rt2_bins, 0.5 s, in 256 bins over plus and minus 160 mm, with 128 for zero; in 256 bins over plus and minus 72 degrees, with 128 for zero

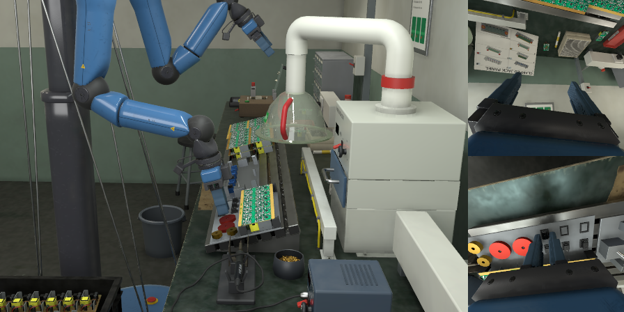R 373 -276 60, 26 0 -96, 0 100 0, 17. L 502 323 428, 64 16 -75, -6 98 16, 94. Base. Camera 452 -1659 608, -3 96 -28, 100 4 0

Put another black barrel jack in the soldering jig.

0 128 128 128 128 128 127 236 128 128 128 128 128 128 0 128 128 128
